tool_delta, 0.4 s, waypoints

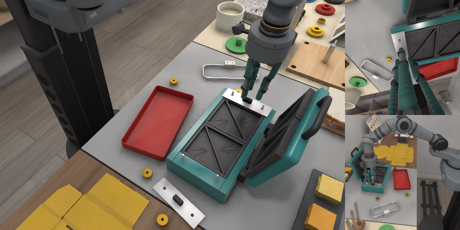R 228 534 537, -1 100 1, -8 1 -100, 32. Base. Camera 647, 1 77 64, 100 -1 0

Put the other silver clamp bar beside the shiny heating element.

R502501528499501501500
